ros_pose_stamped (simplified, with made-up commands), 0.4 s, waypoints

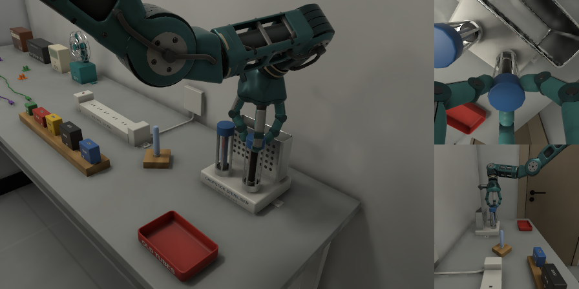R 485 273 1000, 0 0 -100, 79 -61 0, 32, tips 0 -25 152, 22 12 152, -20 12 151. Base. Camera 355 -341 1352, 7 86 -51, 100 -6 4
pose: {position: {x: 0.4854, y: 0.2727, z: 0.9995}, orientation: {x: -0.898, y: -0.439, z: -0.001, w: 0.001}}
gripper: {position: 0.0323}
thumb: {thumb_x: 0.0000, thumb_y: -0.0248, thumb_z: 0.1515}
index: {index_x: 0.0216, index_y: 0.0124, index_z: 0.1516}
middle: {middle_x: -0.0205, middle_y: 0.0118, middle_z: 0.1514}
base: {forward: 0.0000, left: 0.0000, turn_left: 0.000}

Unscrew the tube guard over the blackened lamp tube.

pose: {position: {x: 0.4851, y: 0.2737, z: 1.0005}, orientation: {x: -0.902, y: -0.432, z: 0.000, w: 0.001}}
gripper: {position: 0.0173}
thumb: {thumb_x: 0.0000, thumb_y: -0.0029, thumb_z: 0.1400}
index: {index_x: -0.0044, index_y: -0.0030, index_z: 0.1341}
middle: {middle_x: 0.0041, middle_y: -0.0027, middle_z: 0.1344}
base: {forward: 0.0001, left: 0.0000, turn_left: 0.000}
